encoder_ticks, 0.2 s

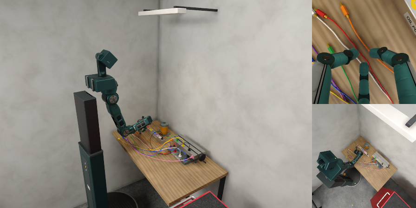R joints 2 11 92 60 -104 81, 455 130 924, 15 34 -93, 31 -91 -29, 24, tips 0 -20 152, 18 10 153, -17 10 152. Torso joints 784. Base. Camera -559 -1319 1940, 59 71 -37, 77 -64 2
2071,2176,3100,2732,867,2975,24,0,-20,152,18,10,153,-17,10,152,784,0,0,2048

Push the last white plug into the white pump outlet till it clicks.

2078,2160,3064,2842,911,3010,23,0,-20,152,17,10,153,-18,10,152,784,0,0,2048
